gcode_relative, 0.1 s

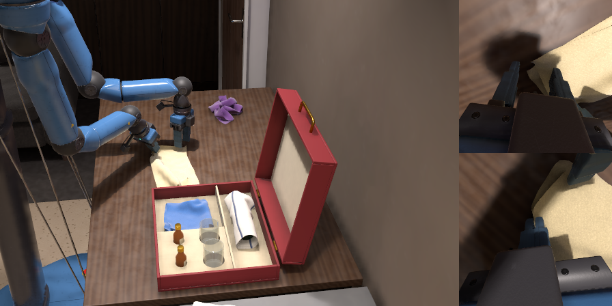R 391 191 22, 36 39 -85, 74 -68 0, 2. L 496 212 32, -3 -3 -100, -61 -79 4, 47. Base. Camera 359 -1693 1172, 14 84 -53, 99 -16 1

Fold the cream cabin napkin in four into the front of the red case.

T1 G91 G1 X0.0 Y0.0 Z0.0 A0.0 B0.0 C0.0 S4.9
T2 G91 G1 X-0.2 Y0.1 Z-2.6 A0.0 B0.1 C0.3 S47.5
